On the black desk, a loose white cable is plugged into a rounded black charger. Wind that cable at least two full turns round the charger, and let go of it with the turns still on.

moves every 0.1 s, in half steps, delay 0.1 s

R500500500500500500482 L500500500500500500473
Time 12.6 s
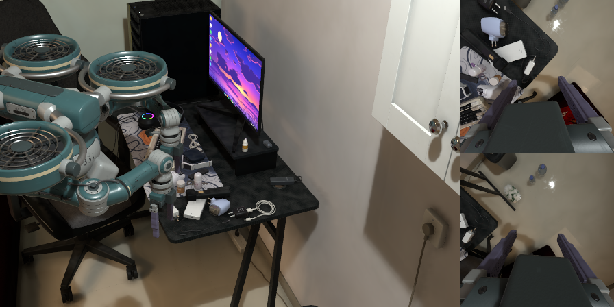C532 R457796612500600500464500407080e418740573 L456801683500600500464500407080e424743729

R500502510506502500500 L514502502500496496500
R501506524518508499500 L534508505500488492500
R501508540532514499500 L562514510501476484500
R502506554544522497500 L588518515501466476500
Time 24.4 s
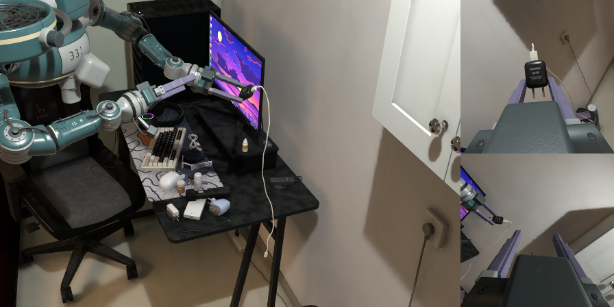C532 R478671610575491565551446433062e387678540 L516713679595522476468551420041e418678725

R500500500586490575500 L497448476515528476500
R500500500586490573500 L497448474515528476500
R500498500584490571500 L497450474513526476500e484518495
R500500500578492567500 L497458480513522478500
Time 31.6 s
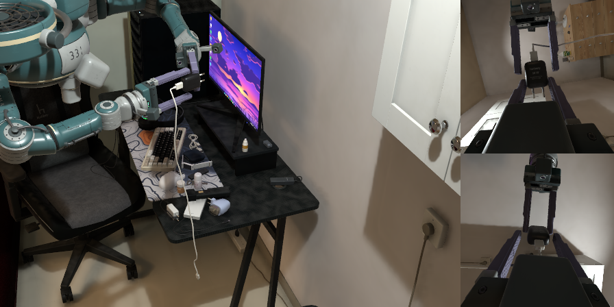C532 R478672610576492564494400495062e387678540 L482671612518504402506600505041e442651715

R500500500500500500460
R500500500500500500460
R500500500500500500460
hold
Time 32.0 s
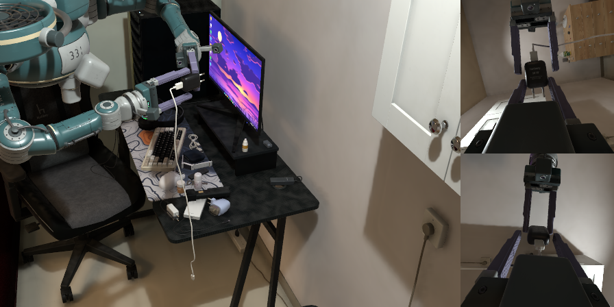C532 R478672610576492564494400495062e387678540 L482671612518504402506600505041e442651715

hold
R500500500500500500460
R500500500500500500460
R500502500500500500490
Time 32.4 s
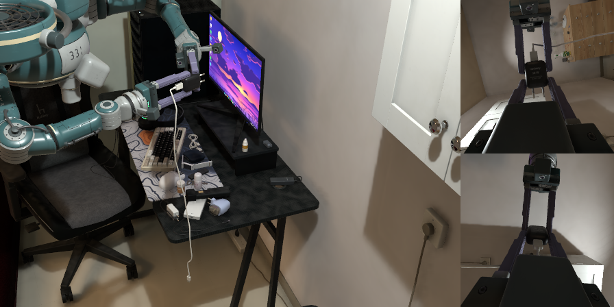C532 R478672610576492564494400495042e387678540 L483672612518504402507600506041e442651715

R500502500500500500490
R500502500500500500490
hold
hold
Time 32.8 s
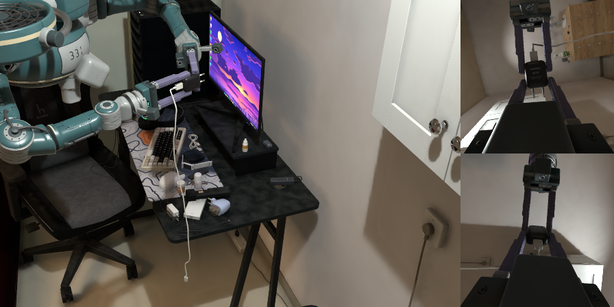C532 R478672610576492564494400495042e387678540 L482672612518504402507600506041e442651715

hold
hold
L500498500498500500515
hold
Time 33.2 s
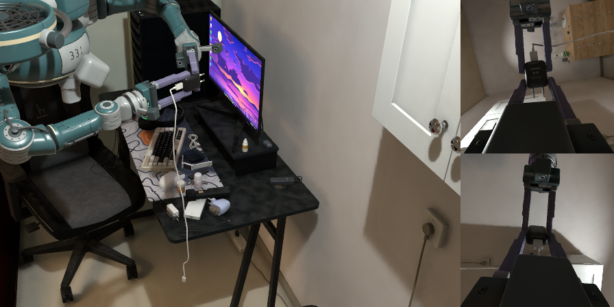C532 R478672610576492564493400495042e387678540 L482672612518504402507600505041e442651715

hold
hold
hold
hold
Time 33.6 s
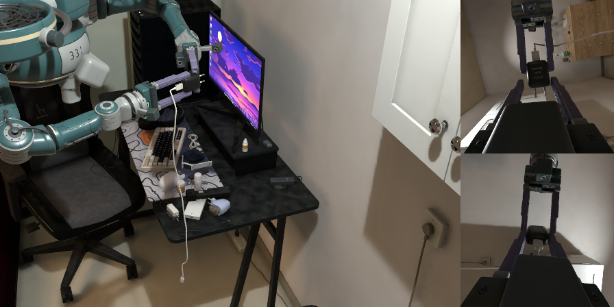C532 R478672610576492564494400495042e387678540 L482671612518504402507600505056e442651715

hold
L498502504492494498500
L498500510482488495500
L493500516474480493500
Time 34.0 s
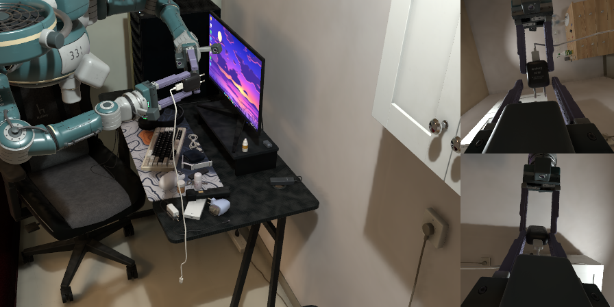C532 R478672610576492564494400495042e387678540 L482671612521498402508600500056e441655716

L495498522468472491500e473560515
L495500522472464491500e474552513
L495500520484458493500e478538509
L494502514496458498500
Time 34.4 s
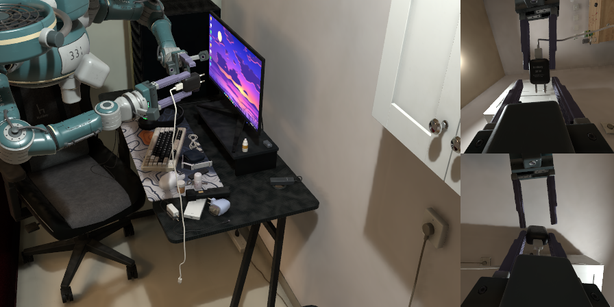C532 R478672610576492564494400495042e387678540 L481671616542480411515598485056e436665718

L494514510508458504500
L496534508520462513500
L496570506533474521500
L500602506541490529500
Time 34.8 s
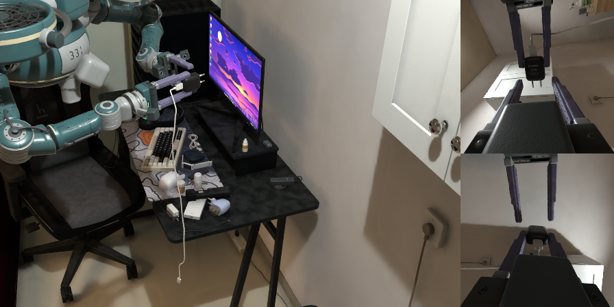C532 R478672610576492564494400495042e387678540 L480677618564493423510600500056e435668718

L500618512545498535500
L495618520545502539500
L487616526543502541500
L483614531541502543500
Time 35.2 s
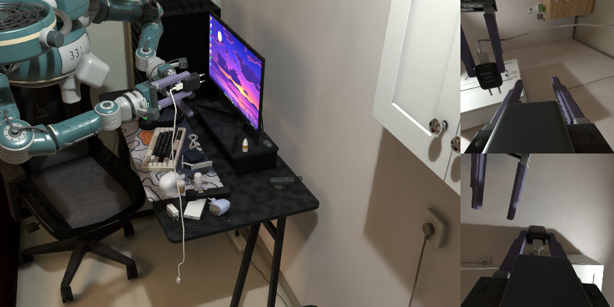C532 R478672610576492564494400495042e387678540 L479700621560532427485595529056e436665718

L477608537541502545500
L475600543539504545500
R496500504500498500500 L479588541532504549500
R492500508500496500500 L485578536524504553500
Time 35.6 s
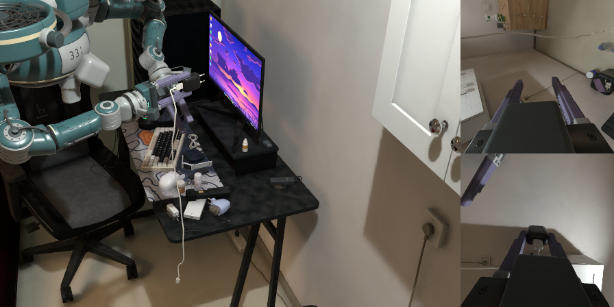C532 R478672610576492565494400495042e387678540 L474720629543565438459576551056e439660717

R486500512498496500500 L493560526516504551500
R483502515498494500500 L497548520511502544500e529464471
R481502515498494500500 L500538514507502540500e529472465
R481500515498492500500 L500528502501502536500e521492471
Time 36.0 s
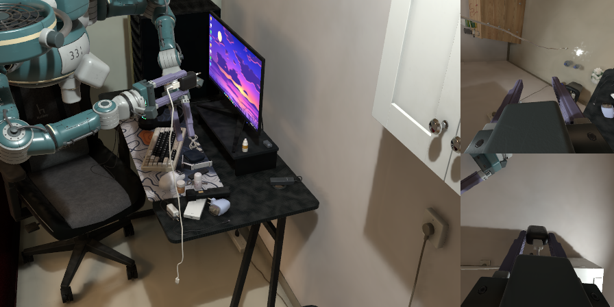C532 R475672613574493567494400496042e386678539 L474731634519580443440555558056e444654712

R479500515498492500500 L500516486491502534500e513518476
R479500517498492500500 L501510474485502534500e507538480
R477502519498492500500 L495500466479504537500e503552480
R477500519498492500500 L485486456473508543500
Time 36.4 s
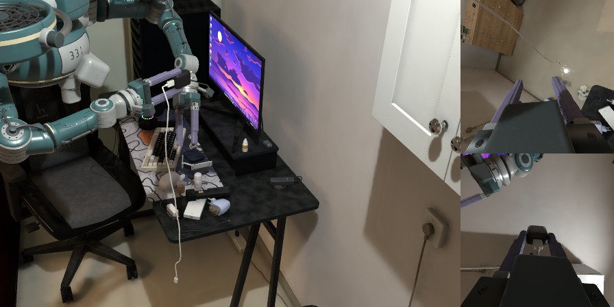C532 R471672616570494571494400497042e386677538 L474733630499577436429544555056e446660707

R477502519498492500500 L478472451467508545500
R477502519498492500500 L474460453466510547500
R479500517500494500500 L469454461468510547500
R481500515500494500500 L469446467468512547500e501538456
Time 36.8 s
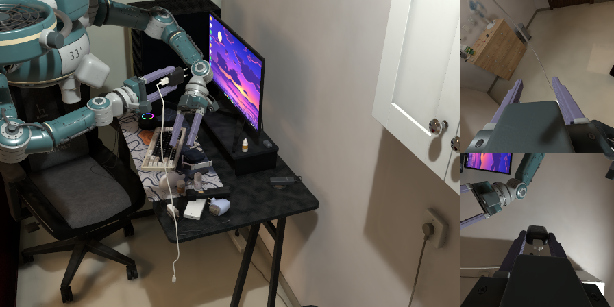C532 R466673620566494575494400498042e385676538 L469726621473557422420531551056e447669700

R481502515498494500500 L469442475470514549500e500538450
R484502513498494500500 L471436481472514549500e500538446
R484500513498494500500 L472430489474516551500e500532438
R486500512498494500500 L474428495476518551500e500524430
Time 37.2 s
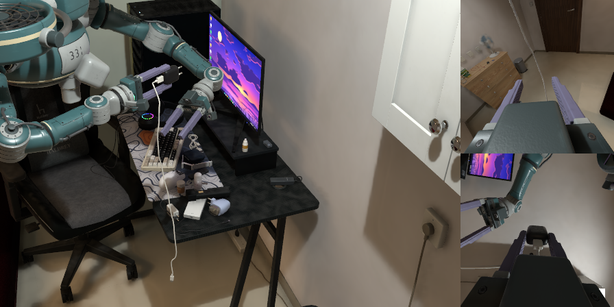C532 R463673622563495577494400499042e385675537 L463714617451528417417514554056e447676690

R486500512498494500500 L480436499481516543500e504514430
R490500508 L488452504485514534500e500502432
R494498506 L494468506491508520500e504500448
R498500502 L496486502496504510500e501498472
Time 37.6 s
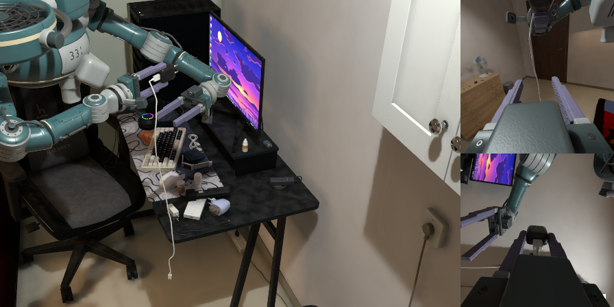C532 R461673624561496579494400499042e385675537 L461703617439504421421501561056e448678677

hold
hold
hold
hold
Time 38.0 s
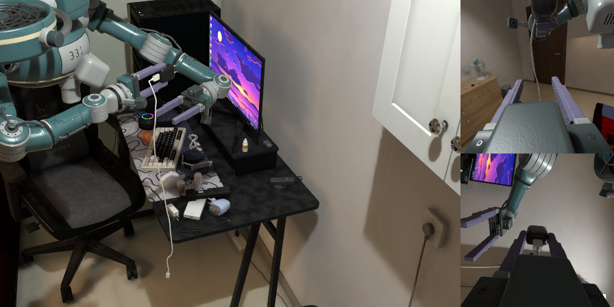C532 R461673624561496579494400499042e385675537 L460703617439504421421500561056e448677676

hold
hold
hold
hold
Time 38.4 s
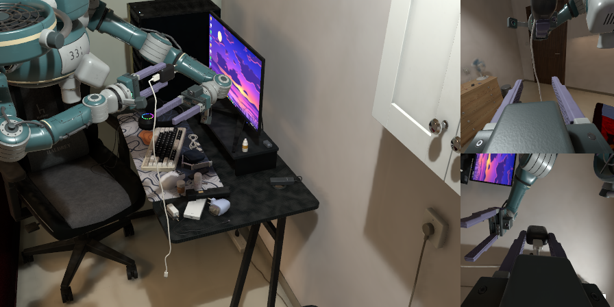C532 R461673624561496579494400499042e385675537 L460703617439504421421500561056e448677676

hold
hold
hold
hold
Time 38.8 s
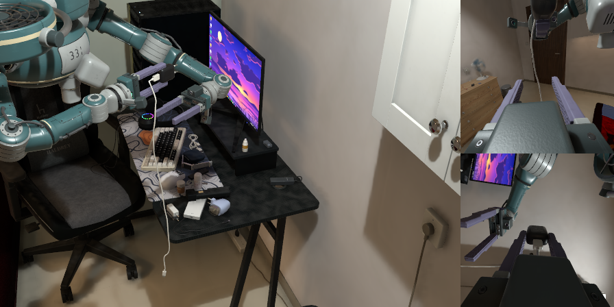C532 R461673624561496579494400499042e385675537 L460703617439504421421500561056e448677676

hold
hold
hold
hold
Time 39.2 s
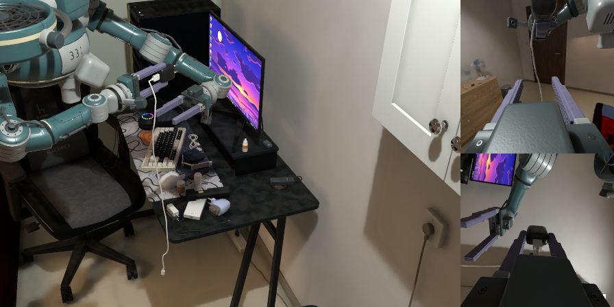C532 R461673624561496579494400499042e385675537 L460703617439504421421500561056e448677676

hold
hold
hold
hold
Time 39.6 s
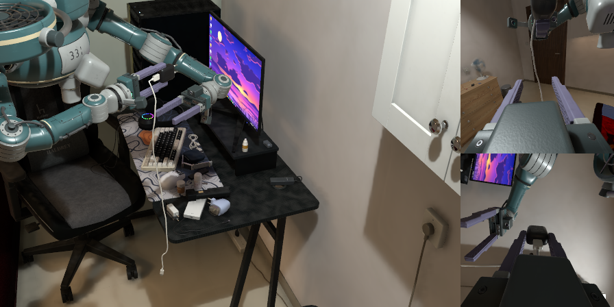C532 R461673624561496579494400499042e385675537 L460703617439504421421500561056e448677676

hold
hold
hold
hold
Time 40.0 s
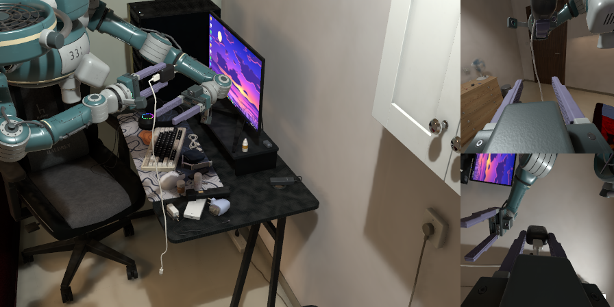C532 R461673624561496579494400499042e385675537 L460703617439504421421500561056e448677676

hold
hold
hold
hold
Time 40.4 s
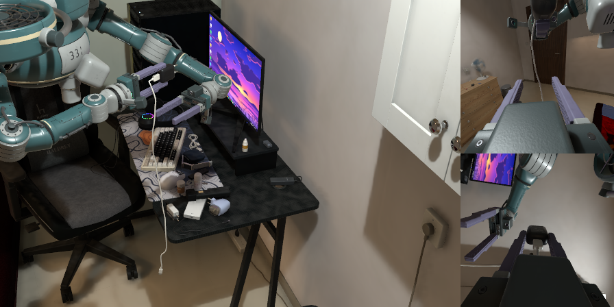C532 R461673624561496579494400499042e385675537 L460703617439504421421500561056e448677676

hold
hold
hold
L487504484
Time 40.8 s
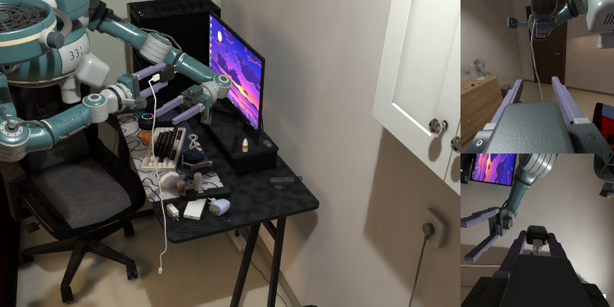C532 R461673624561496579494400499042e385675537 L460703617439504421421500561056e448677676

L471508465
L454510446
L450508438e477534517
L454506442e478534503
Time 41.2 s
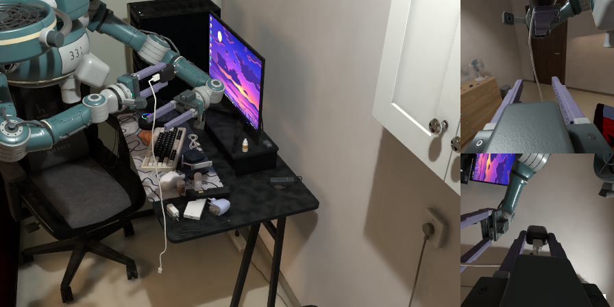C532 R461673624561496579494400499042e385675537 L453705607439504421421500561056e445683681

L467502457
L481500475
hold
hold
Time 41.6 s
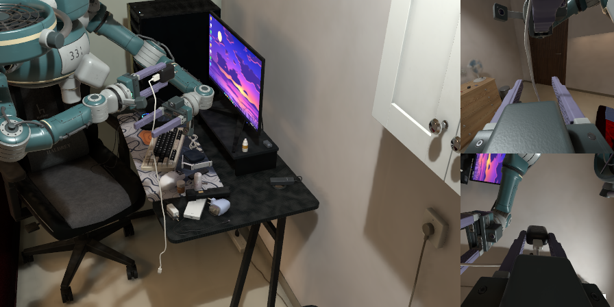C532 R461673624561496579494400499042e385675537 L448705601439504421421500561056e442686681

L502502500500500500460
L502502500500500500460
L500500500500500500460
hold
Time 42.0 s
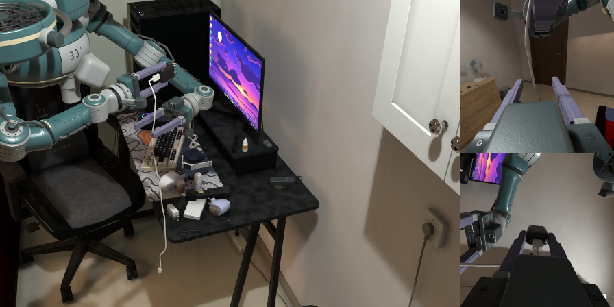C532 R461673624561496579494400499042e385675537 L448705601439504421421500561053e442686681

L500500500500500500460
L500500500500500500462
L500500500
hold
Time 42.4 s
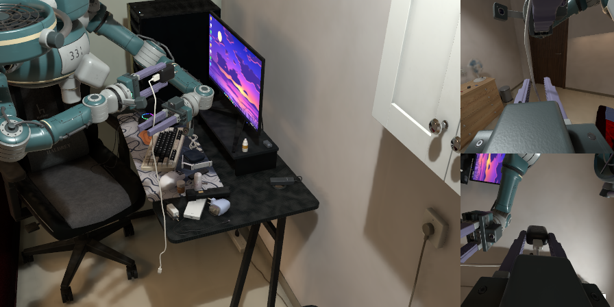C532 R461673624561496579494400499042e385675537 L448705602439504421421500561017e442686681

hold
hold
hold
hold
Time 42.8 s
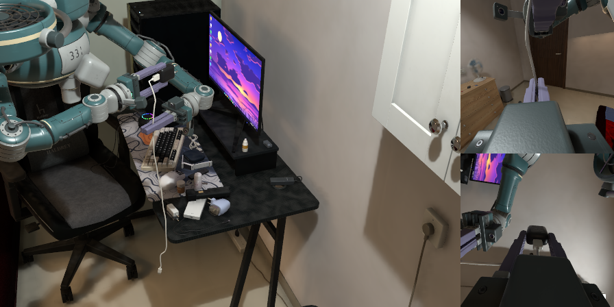C532 R461673624561496579494400499042e385675537 L448705602439504421421500561003e442686681

hold
hold
hold
hold
